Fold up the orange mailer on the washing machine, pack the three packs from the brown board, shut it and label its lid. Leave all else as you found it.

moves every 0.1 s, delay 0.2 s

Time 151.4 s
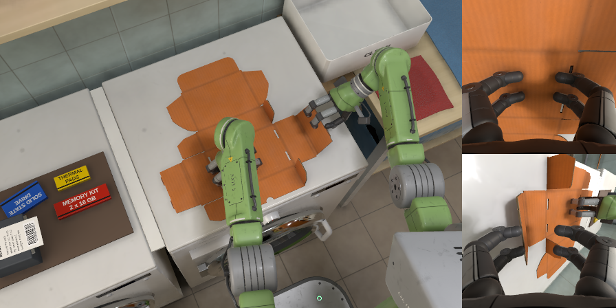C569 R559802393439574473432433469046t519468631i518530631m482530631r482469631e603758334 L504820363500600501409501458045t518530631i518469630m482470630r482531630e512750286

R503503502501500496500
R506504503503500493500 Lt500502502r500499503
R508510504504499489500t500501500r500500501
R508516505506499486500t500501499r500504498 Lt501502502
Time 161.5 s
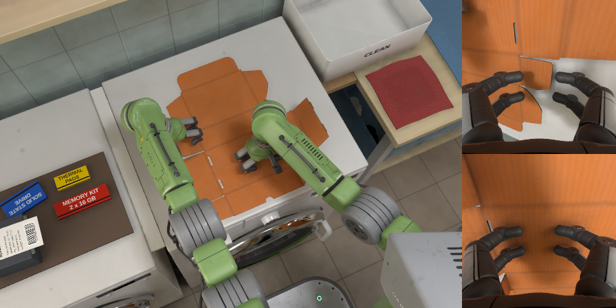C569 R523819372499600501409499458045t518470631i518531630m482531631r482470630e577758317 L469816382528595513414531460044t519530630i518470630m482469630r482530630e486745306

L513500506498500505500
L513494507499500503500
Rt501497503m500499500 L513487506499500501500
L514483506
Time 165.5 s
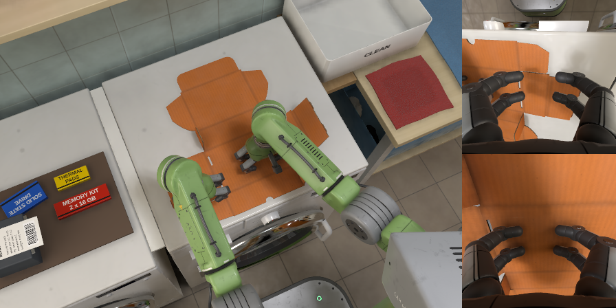C569 R523819372499600501409499458045t518470631i518531631m482530631r482469630e577758317 L487809338517598509411519459045t519531631i518470631m482470631r482530631e507758266

L504510492
L501504498
Rr500496505 L500500501
Ri500502503
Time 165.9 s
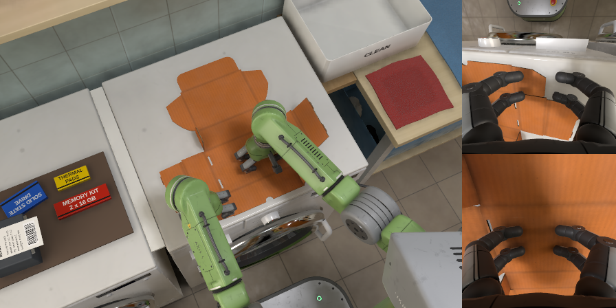C569 R523819372499600501409499458045t518470631i518531631m482530631r482469630e577758317 L490816331518598508411519459045t519531631i518470631m482470631r482530631e512762257

L500501501
Rt500496503 L500503501
Rr500496504 L501506502
Ri500502502 L502508502
L502509502
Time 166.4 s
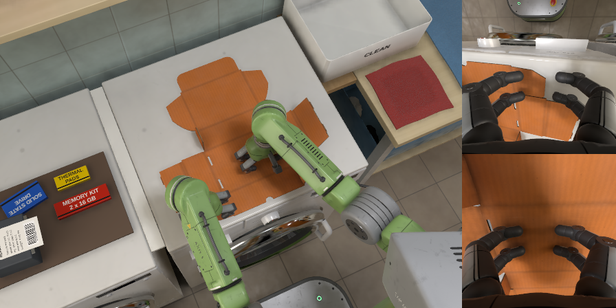C569 R523819372498600501409499458045t518470631i518531631m482530631r482469631e577758317 L490816331518598508411519459045t519531631i518470631m482470631r482530631e512762257

Ri500502502 L503507503
L505504504
L507503504
L508502504
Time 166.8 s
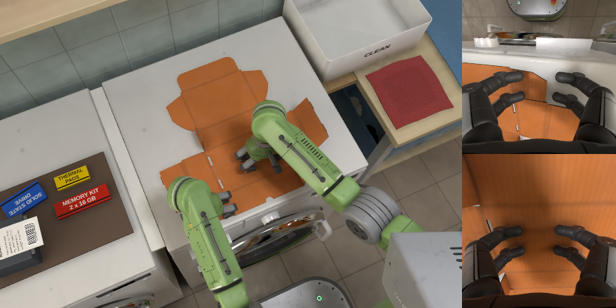C569 R523819372498600501409499458045t518469631i518531631m482530631r482469631e577758317 L491819332517598508411519459045t519531630i518470631m482470631r482530631e512763257

Ri500502501 L508502503
Rr500497503 L507502503
Rt500497502 L504501503
L503500502501500498500
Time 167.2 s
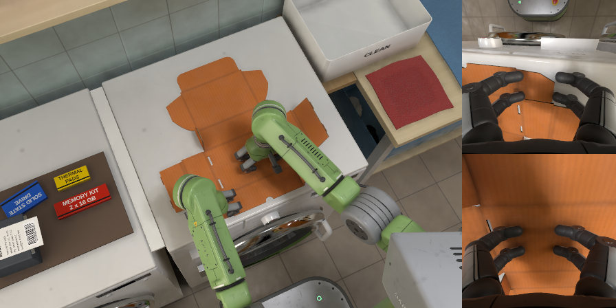C569 R523819372498600501409499458045t518469631i518531631m482530631r482469631e577758317 L493819333517598508411519459045t519531630i518470631m482470631r482531630e512763258

L502497502502501496500
L501493501502501494500r500497500
L501490501503500493500r500496500
L501490501503500492500r500495499
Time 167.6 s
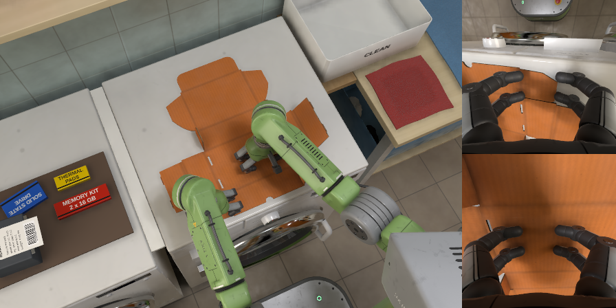C569 R523819372498600501409499458045t518469630i518531630m482530631r482469630e577758317 L494818333520597510411523459045t519531630i518470631m482470631r482534631e512763257

L501490502503500492500
Rt500497503 L502489502504500491500r500493499
Rm500501500r500498504 L503489502504500491500r500493498
L503489502504501491500r500492498
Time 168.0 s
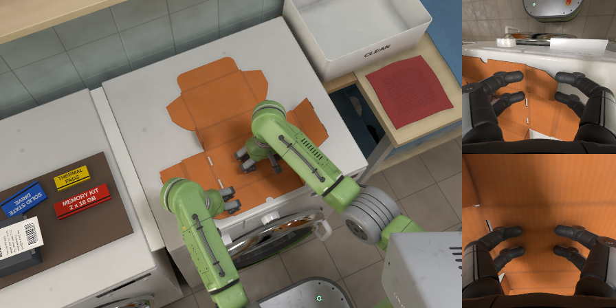C569 R523819372498600501409499458045t518469630i518531630m482530631r482469630e577758317 L494813333531594514415534460045t519531631i518470631m482470631r482534632e511762257

Ri500502502 L504490503504501491500
L503490503503500492500r500492499
L500491501502500494500r500493499
L497495499
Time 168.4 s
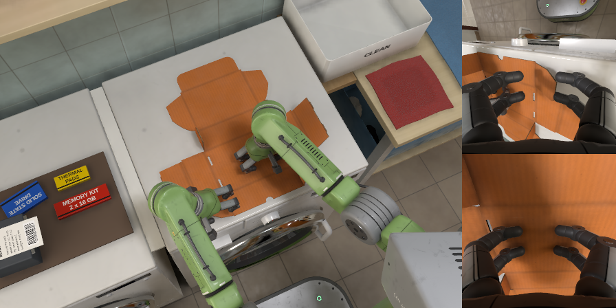C569 R523819372499600501409499458045t518469630i518531630m482531630r482469630e577758317 L495808334542588520420547463045t519531631i518470631m482470631r482531630e510760257

Rt500497503 L494502498499500502500r500501500
L493511498497500507500r500504501
L493518499495500510500
L495522501495500512500r500503501
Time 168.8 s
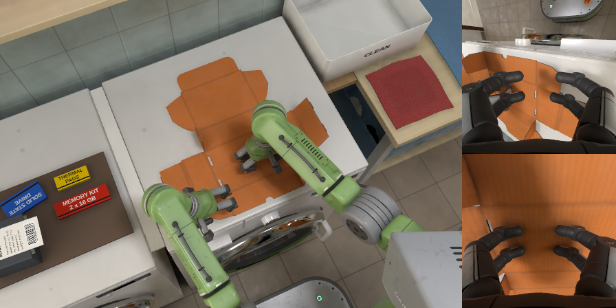C569 R523819372498600501409499458045t518470630i518531630m482531631r482469630e577758317 L494808333543588520420547463045t519531631i518470631m482470631r482526630e509759257

L499521504495500512500
L502516506495500511500
Rt500497504 L506510508496500509500
Ri500501503 L510505508497500507500
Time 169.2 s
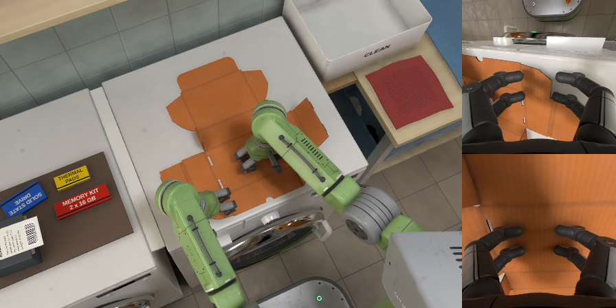C569 R523819372498600501409499458045t518470630i518531630m482531631r482469630e577758317 L492816333528595513414531460045t519531631i518470631m482470631r482530631e510762258

L513499508498500505500
Rr500498504 L513494507e503501503
Ri500501502r500498504 L513488506499500501500
L513483507
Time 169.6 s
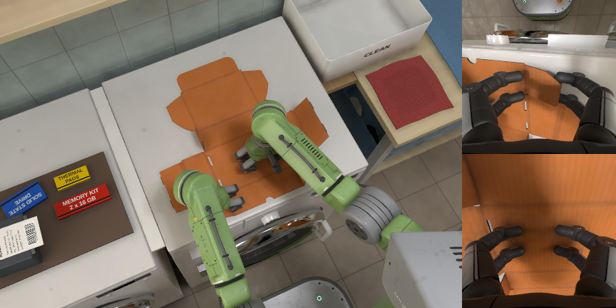C569 R523819372498600501409499458045t518470631i518531631m482531631r482469631e577758317 L496817336520598509411522459045t519531631i518470631m482470631r482531631e512763259

L517481509
L521483510t500499500
L525488512
L527494514500500500500
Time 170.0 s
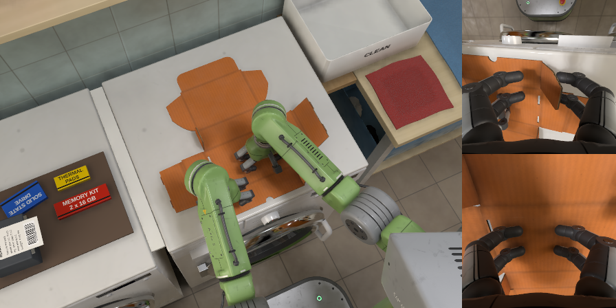C569 R523819372498600501409499458045t518470631i518531631m482531631r482469631e577758317 L502810339519598509411521459046t519531631i518470631m482470631r482531631e512761261

L528503514r500499499
L526511513
L523517511
Rt501497503 L518520509
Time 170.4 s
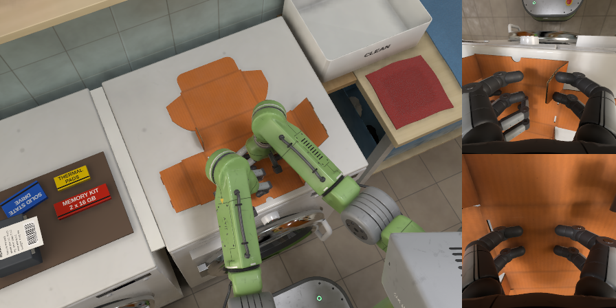C569 R523819372498600501409499458045t518470631i518531631m482531631r482469631e577758317 L513809344519598508411520459045t519531631i518470631m482470631r482530630e514759264

L512519506
Ri500500501 L507515504r500501501
hold
Lr500501501
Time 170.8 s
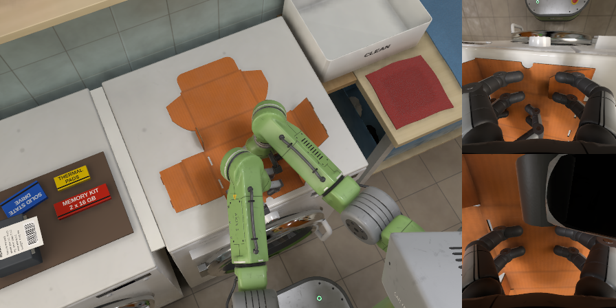C569 R523819372498600501409499458045t519470631i518531631m482531631r482469631e577759317 L520816347519598508411520459045t519530630i518470631m482470631r482530630e515762266

L501505501
hold
Rt500497502 L501503500t499502503i500497502m500497502r500504504
Rr500498503 L500499500t499507509i500491509m500491509r500509510
L498492499t499516517i500488515m500487515r500518519
Rt499497503 L492484497t499521515i500484513m500484513r500527517
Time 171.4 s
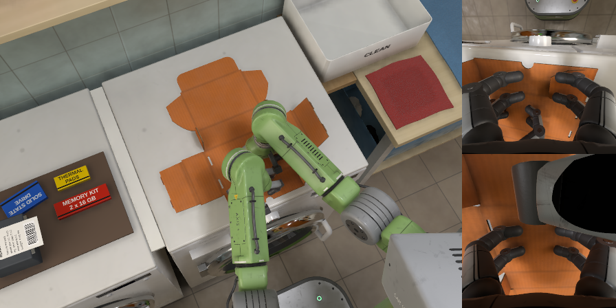C569 R523819372498600501409499458045t519470631i518531631m482531631r482469631e577759317 L520816347518598509411520459045t518530630i518469631m482469631r482530630e515762266

L486479494t500522509i500485507m500485507r500525511
L478475491t500512502m500490503r500521503
Rt499496503 L473473489499500499500t501504500r500509500
L474477489498497496500t501498499r500498498e493491499
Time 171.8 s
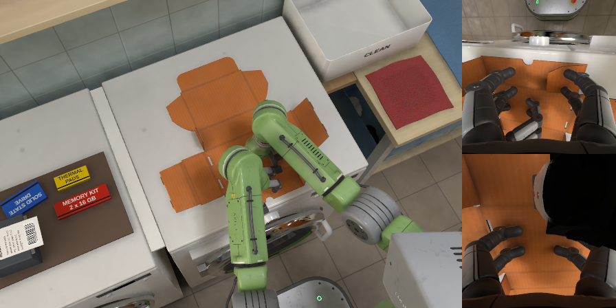C569 R523819372498600501409499458045t518470630i518531630m482531631r482469630e577759317 L518810346518598509411520459083t517550647i518452646m482452646r482553649e515760265

L479482492495493492500t501499499r500494498e491494505
Ri500499502 L486489497492489487500r500494498e489495512
Re503506498 L492494501490486483500e487491516
Rt500497503r500498504e503508498 L496497503489483481500e486491515
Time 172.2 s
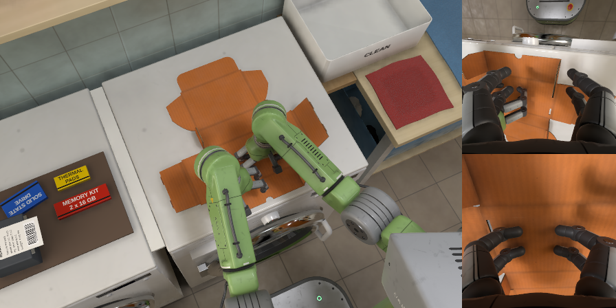C569 R523819372498600501409499458046t518469630i518531630m482531631r482469630e577759317 L508800341524597508415525454090t518553647i518447646m482446647r482557648e512756264

L497498503489482480500
L498499502489483480500
Rt501497504 L498498502489483480500
L498498502489482480500
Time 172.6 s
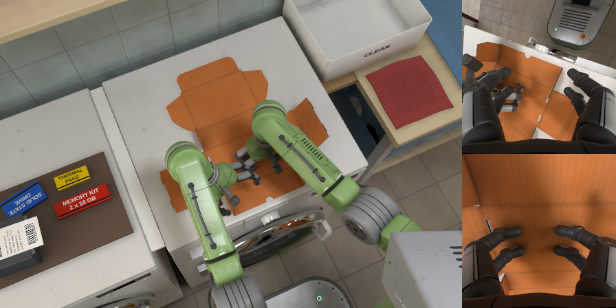C569 R523819372498600501409499458046t518469630i518531631m482531631r482469630e577759317 L506798341548588502436537432091t518554646i518447646m482446647r482554647e506752270

L498499502489482480500
L498499502489483479500e488502503
L498499502489483479500
L498499501489482480500
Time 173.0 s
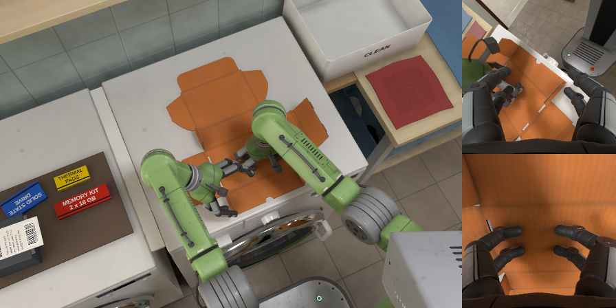C569 R523819372498600501409499458046t519469631i518531631m482531631r482469631e577759317 L506796342571571505467539414091t518554646i518447646m482446647r482554647e501748273

Rt500498503e503505498 L499499501489482480500e494508495
L499499501489483480500
Ri500500501e503505498 L500499501490484482500e498511492
L500499501492488486500
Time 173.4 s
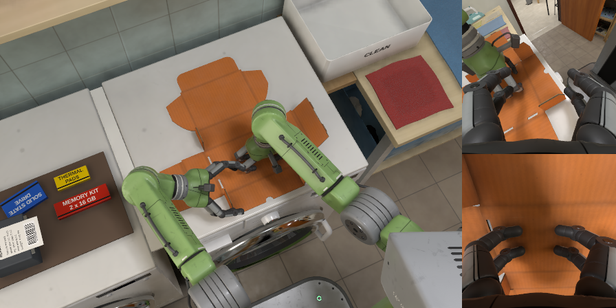C569 R523819372498600501409499458046t519469631i518531631m482531631r482469631e577759317 L505795343586549516501529404091t518554646i518447646m482446647r482554647e497750273

Rr500499504 L500500501495492490500
L500501501498496495500
Re503505498 L500501501499498498500e501505497
Ri500499501
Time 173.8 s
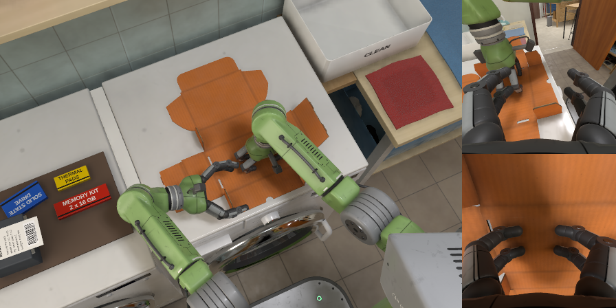C569 R523819372499600501409499458046t519469631i518531631m482531631r482469631e577759317 L505794343591532527523515404091t518554646i518447646m482446647r482554647e496753270

hold
Rr500498503 Li500499500
Lt500504501i500496501m500496500r500503500
Lt500511502i500489502m500490501r500510501
